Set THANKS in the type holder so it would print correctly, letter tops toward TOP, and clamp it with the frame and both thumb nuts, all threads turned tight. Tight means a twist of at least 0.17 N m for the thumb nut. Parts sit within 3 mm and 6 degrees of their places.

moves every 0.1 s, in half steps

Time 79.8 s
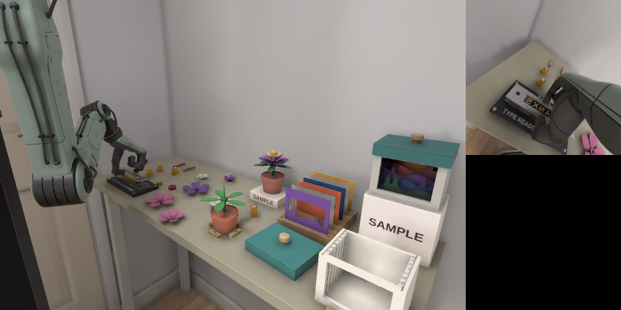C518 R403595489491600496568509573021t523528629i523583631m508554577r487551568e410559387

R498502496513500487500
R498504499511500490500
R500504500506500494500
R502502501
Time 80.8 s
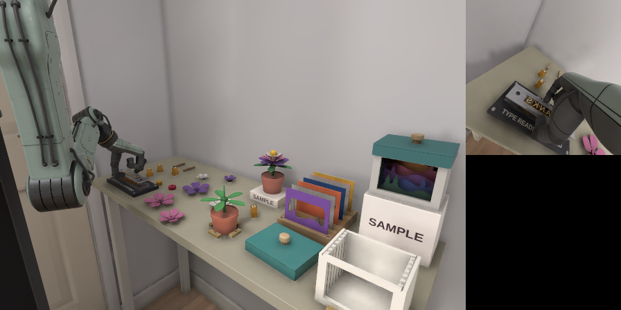C518 R404597489498600502568500573021t523528629i523583631m508554577r487551568e410559382

hold
R499502497502498501500
R499506497
R501508498
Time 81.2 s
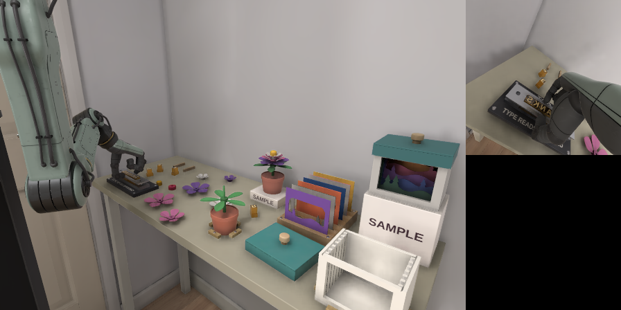C518 R404597489497600503567500574021t523528629i523583631m508554577r487551568e411559381

R500508500
R500510500
R500510500
R500508500
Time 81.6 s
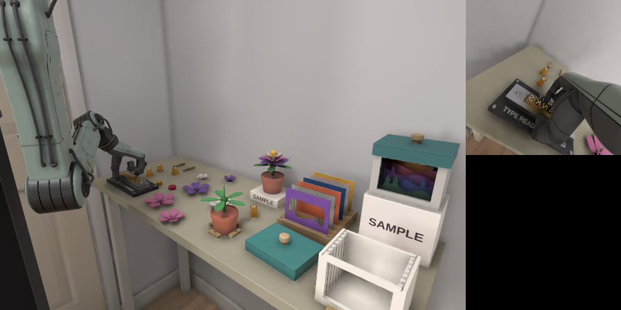C518 R404600489497600503567500574021t523528629i523583631m508554577r487551568e411559381

hold
hold
R500502500
hold
R500500500
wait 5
Rt502519492i503482492m500500499r500500499
Rt501509497i501491497
R500498500t500499500i500499500m500500501r500500501
Ri500501500m500500501r500500501
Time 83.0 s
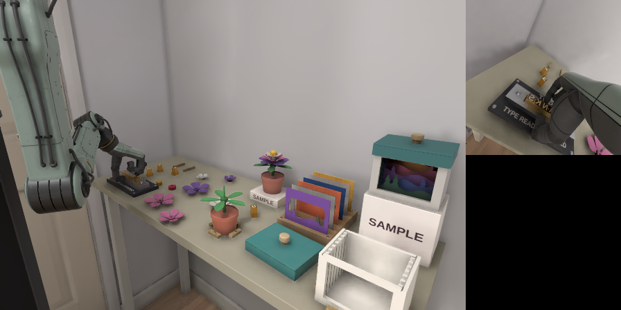C518 R404600489497600503567500574021t523528630i523583631m508554577r487551568e411559381

R500500500t500499500
R500500500t500499500i500502500
R500498500t500498500i500503500m500499502r500499501
R500496500t499496499i499504499m500499506r500498505
R500494500t499498499m500500507r500499506
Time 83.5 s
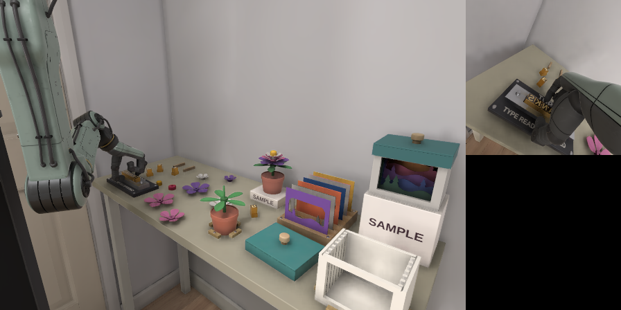C518 R404599489497600503567500574026t522525629i523587631m508553581r487550571e411559381

R500490500m500500507r500499507
R500482500m500500506r500499506
R500470500m500499505r500499505
R500462500
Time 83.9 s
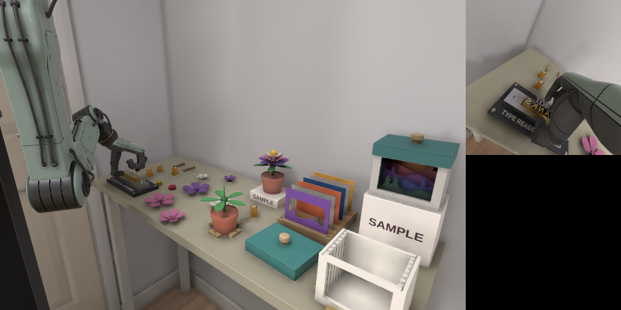C518 R404594489497600503567500574026t522525628i522588630m508552588r487549579e411559382

R500474500
Rm500500501
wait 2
Rt500499501i499501502
Rt501494510i498509512
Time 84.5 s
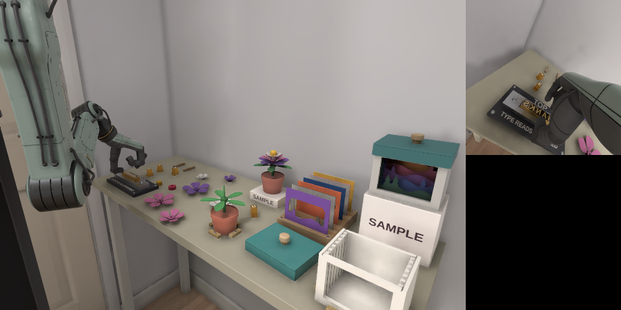C518 R404592489497600503567500574027t522525629i522588631m508552590r487549579e410559383

Rt501481518i497522518
Rt500470518i498529515
Rt498470509i500522506
Rt497482501i501510501
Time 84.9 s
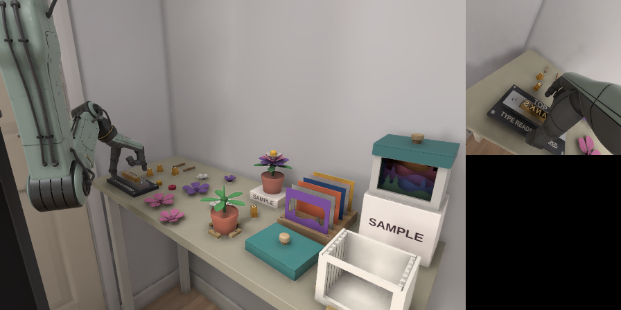C518 R404592489497600503567500574071t522495649i519619650m508552590r487549579e410559383

Rt498492499i501506499
Rt499497499
hold
hold
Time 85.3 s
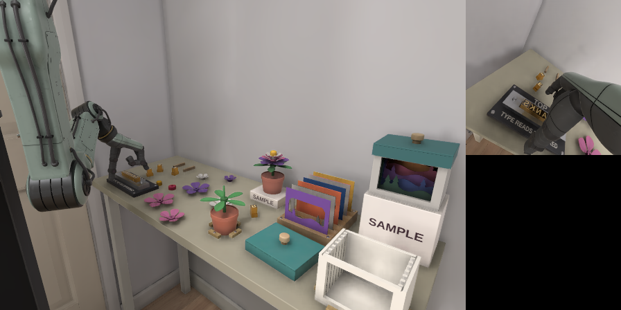C518 R404592489497600503567500574082t520487647i520625648m508552590r487549579e410559383

R519484488500504500500t500508501i500497501
R542470475502508501500t500512501i500494501
R566466459503514502500t500514501i500491501
R586470446502518501500t499512500i499490500
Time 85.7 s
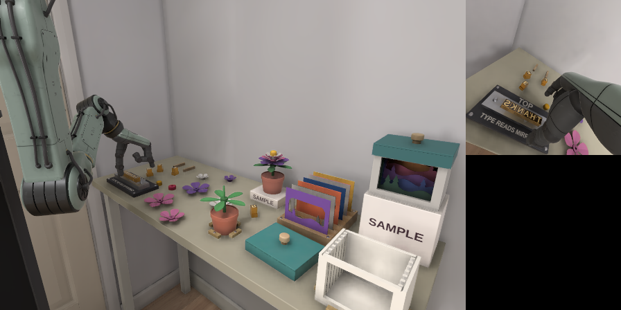C518 R415586483496600505573500568065t520501649i520616650m508552590r487549579e412559378

R594474441502520501500t499511500i499490500
R597476440502522501500t500511500i500490500
R599476440502522501500t500511500i500490500
R597476440502520501500t500511500i500489500
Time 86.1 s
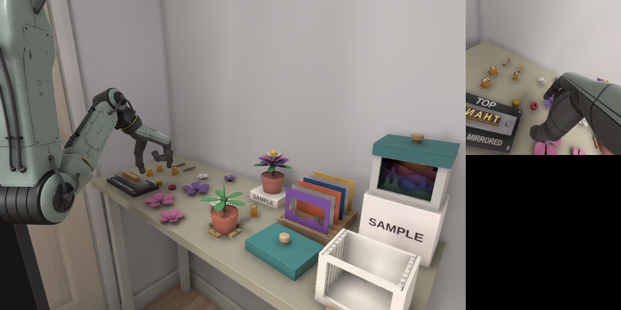C518 R437580469494600507583500556045t519514649i519603650m508552590r487549579e410558367

R592478444503520499500t500510500i500489500
R588480447503520499500t500509500i500489500
R585482447503520499500t500508500i500489500
R583482451501518498500t500507500i500489500
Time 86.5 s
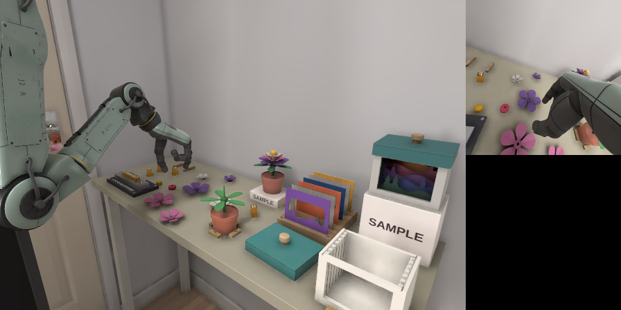C518 R456576457495599511590500543027t519525649i519590650m508552590r487549579e404557363

R583482451501518498500t501503499i501494499m500500499
R583484451503518499500t500498500i500499500m500501500
R584484449503518499500t500500501i500499500m500500501
R585484447500518500500t500505500i500495500m501500500
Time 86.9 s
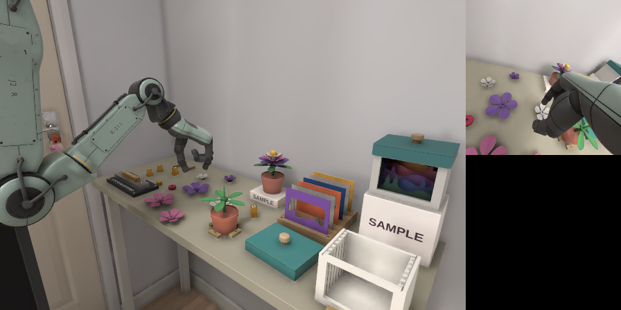C518 R474572446495599514595500531024t520526649i520586650m508552590r487549579e400558368

R587486448500518500500t501518496i502482496m500500497r500500497
R590488448503520499500t500501499i500499500m499500500r500500501
R593486445503522499500m499500501r500500501
R596488442501522498500m500500502
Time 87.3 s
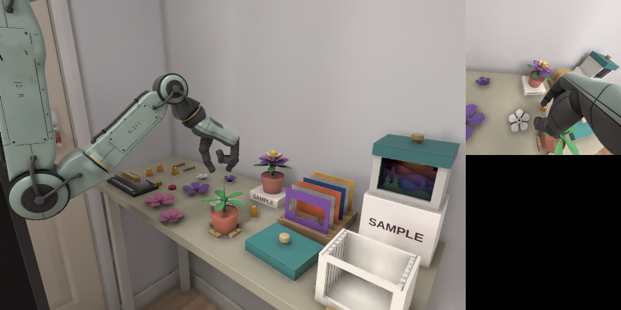C518 R494569434497599516599501516018t520530648i520582649m508552589r487549580e404559377

R599490440501522498500
R601490438503522499500t500499501
R602490439503522499500
R602492439501522498500
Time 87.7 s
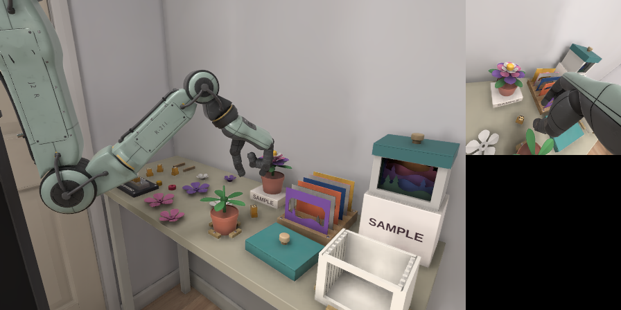C518 R516567421499598519600501500021t519528649i520584650m508552590r487549580e417559383

R602494439502522497500
R602496439502522497500
R601498438501522498500
R602498439503522499500
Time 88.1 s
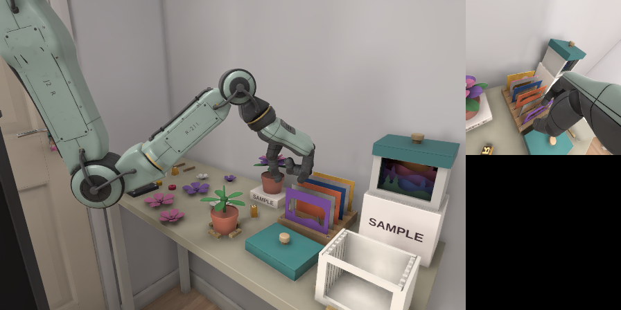C518 R539566407502598521599501484021t519528649i520584650m508552590r487549580e432557385

R602500439504522498500
R602500439502522497500
R601500438502522497500
R601500441502522497500
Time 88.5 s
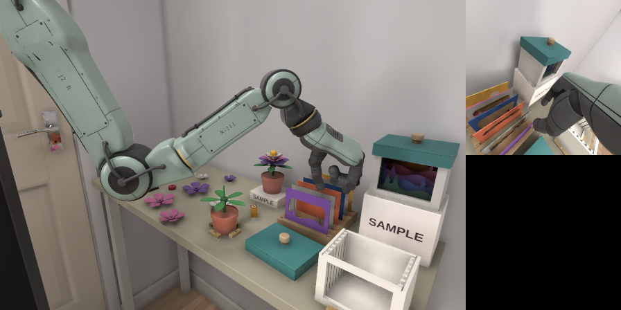C518 R561566393507597524595501468021t519528649i520584650m508552590r487549580e449552383

R601502441502524497500
R598516441502522497500
R592538444502520497500
R575564455500518496500
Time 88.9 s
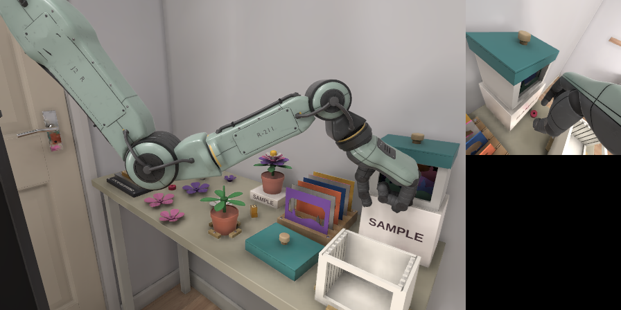C518 R582572381511596525589502454021t519528649i520584650m508552590r487549580e464545380

R552586469500512496500
R531588484499508497500
R513574494
R504546500
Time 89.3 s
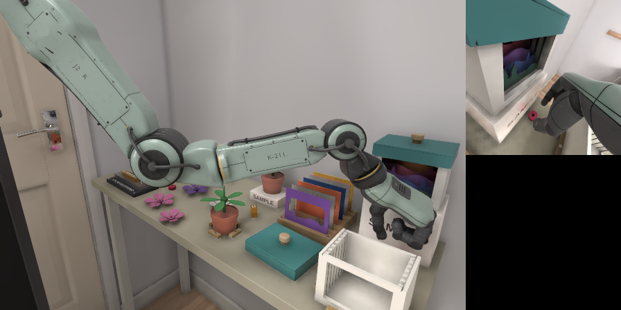C518 R588589377513596524587501450021t519528649i520584650m508552590r487549580e467543379

R501520503
hold
hold
hold
hold
